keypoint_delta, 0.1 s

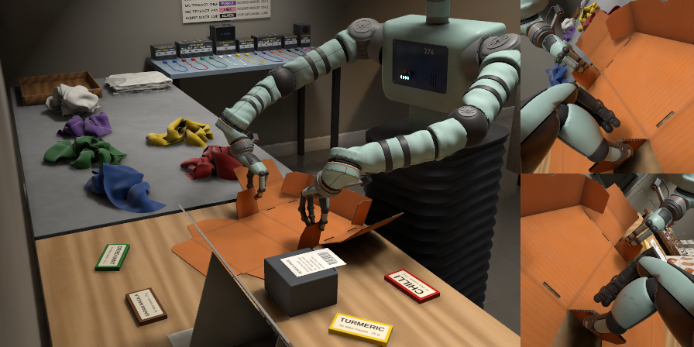R -17 622 1424, -2 100 -6, 62 -3 -79, 20, tips 13 10 104, 17 40 105, 4 44 105. L 114 621 1257, -6 100 -1, 62 3 -78, 24, tips 13 -7 104, 18 -42 105, 4 -44 106. Base. Camera 686, -1 37 93, 100 2 0

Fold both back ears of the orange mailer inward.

R500501499507499489483501520t501525495i499488494m500496497 L500501501488498512518501475t501476497i499510495m500504497 B500500500
